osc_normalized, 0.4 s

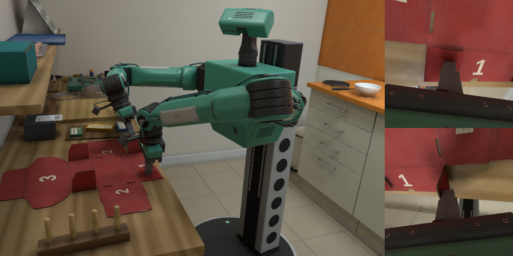R 497 -83 59, -25 27 -93, -14 -96 -25, 0. L 522 113 20, -4 -24 -97, -13 -96 24, 0. Base. Camera 916 1038 538, -48 -80 -34, -86 50 4

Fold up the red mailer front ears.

[0.014, 0.248, -0.168, -0.042, -0.324, -0.078, 1.00, -0.001, 0.002, 0.000, 0.000, 0.000, 0.000, 1.00, 0.000, 0.000, 0.000]
